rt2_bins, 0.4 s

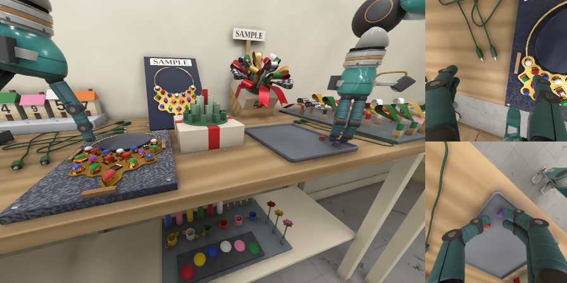R 445 -420 884, 0 0 -100, -69 72 0, 21, tips 0 -20 145, 12 18 147, -12 19 146. L 515 197 932, 0 26 -97, 2 -97 -26, 126, tips 0 75 146, 12 -74 147, -12 -74 147. Base. Head -16 23. Camera 193 -26 1009, 89 -26 -38, -28 -96 0

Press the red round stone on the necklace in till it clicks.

0 133 128 125 128 128 128 211 128 128 128 128 128 128 128 128 128 128 128 128 128 128 128 0 128 128 128 128 128 128 128 128 128 128 128 128 128 128
